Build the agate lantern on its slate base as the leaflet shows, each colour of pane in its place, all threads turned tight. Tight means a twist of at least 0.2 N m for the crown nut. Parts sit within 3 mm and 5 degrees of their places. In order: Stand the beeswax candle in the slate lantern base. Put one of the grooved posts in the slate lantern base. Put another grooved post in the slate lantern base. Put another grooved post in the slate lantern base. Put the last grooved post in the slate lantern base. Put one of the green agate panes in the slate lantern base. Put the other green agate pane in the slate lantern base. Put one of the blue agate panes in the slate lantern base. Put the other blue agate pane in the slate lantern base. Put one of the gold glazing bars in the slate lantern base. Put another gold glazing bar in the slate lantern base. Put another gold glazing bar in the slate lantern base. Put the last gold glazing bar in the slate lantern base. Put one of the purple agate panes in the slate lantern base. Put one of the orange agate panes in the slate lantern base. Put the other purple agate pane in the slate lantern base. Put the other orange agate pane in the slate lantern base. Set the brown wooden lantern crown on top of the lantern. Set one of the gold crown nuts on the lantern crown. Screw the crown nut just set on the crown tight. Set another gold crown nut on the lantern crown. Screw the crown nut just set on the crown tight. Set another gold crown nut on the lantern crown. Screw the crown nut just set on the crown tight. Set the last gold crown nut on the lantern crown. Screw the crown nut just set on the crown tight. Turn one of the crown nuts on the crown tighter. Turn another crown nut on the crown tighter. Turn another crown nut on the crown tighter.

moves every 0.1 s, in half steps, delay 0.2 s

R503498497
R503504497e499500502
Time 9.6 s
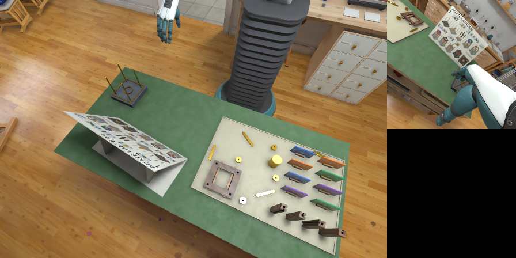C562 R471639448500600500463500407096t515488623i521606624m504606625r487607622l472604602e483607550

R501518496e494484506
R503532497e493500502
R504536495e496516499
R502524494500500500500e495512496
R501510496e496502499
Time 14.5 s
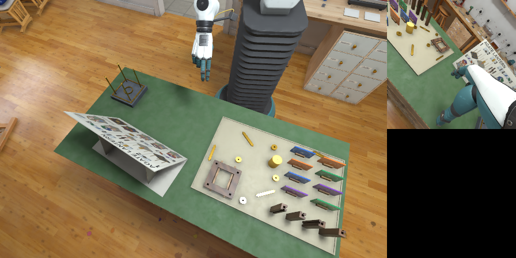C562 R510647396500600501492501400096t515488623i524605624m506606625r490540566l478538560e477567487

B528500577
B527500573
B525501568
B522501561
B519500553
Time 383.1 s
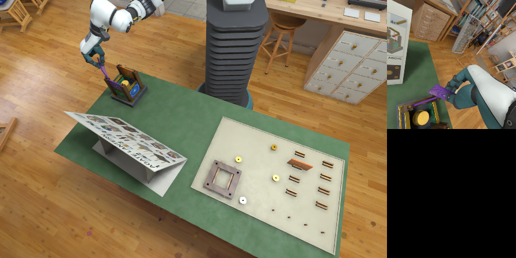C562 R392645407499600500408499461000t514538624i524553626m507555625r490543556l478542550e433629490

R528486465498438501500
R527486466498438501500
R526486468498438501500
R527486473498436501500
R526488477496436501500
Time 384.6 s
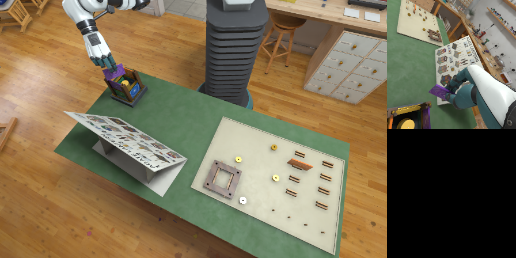C562 R411640397502600492553492416000t514538624i524553626m506554624r490543556l478542550e430618487

R515536561498450499500
R510546543500470500500
R506548521
R504540507502498501500
R503528503
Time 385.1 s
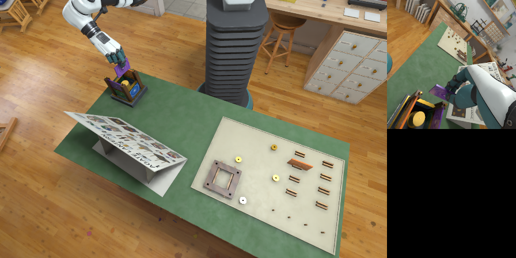C562 R414648410506599492585491448000t514538624i524553626m506554624r490543556l478542550e429616491

R503514503
R503504503
R503496503500500500500
hold
hold
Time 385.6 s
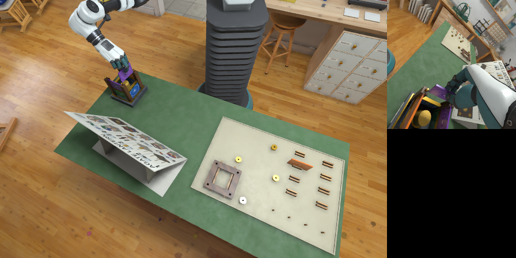C562 R415655411506600492586491449000t514538624i524553626m506554624r490543556l478542550e429618492

R504498501502500501500
R504500499504498499500
hold
hold
R503500503
R503504505
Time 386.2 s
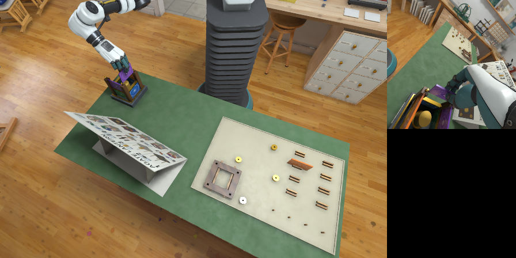C562 R415656410507600494586491450000t514538624i524553626m506554624r490543556l478542550e430620489

hold
R503498505
R501500502502500499500
R501502498507500496500
R501502496509500497500t502512497m499494498
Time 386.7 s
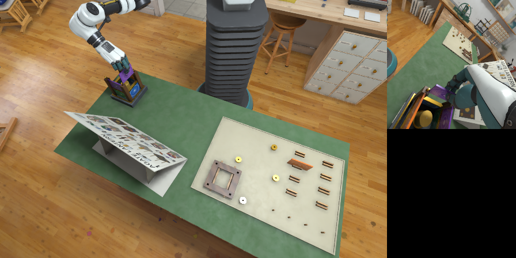C562 R415657411507600495586491450000t514538624i524553626m506554624r490543556l478542550e430620490

R503502497507500496500
R502500499
R504498501502500501500
hold
hold
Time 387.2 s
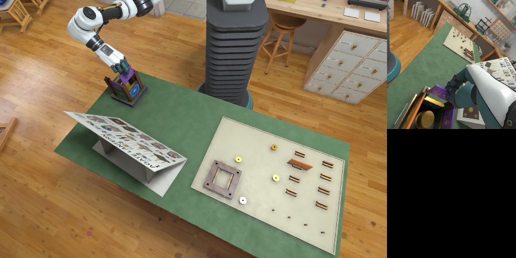C562 R415658410510599500586491449000t514538625i524553626m506554625r490543556l478542550e433623483

hold
hold
R503494505
hold
hold
hold
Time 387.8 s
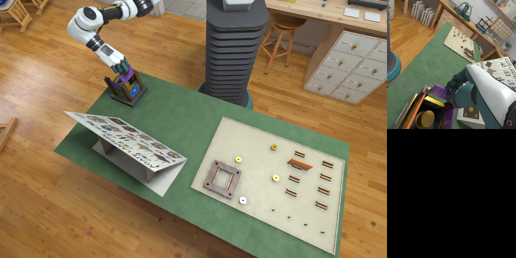C562 R414658410509600501586492449000t514538625i524553626m506554625r490543556l478542550e433623483

R503516503499500502500
R503536503501498504500
R505548504
R505546504
R503536503
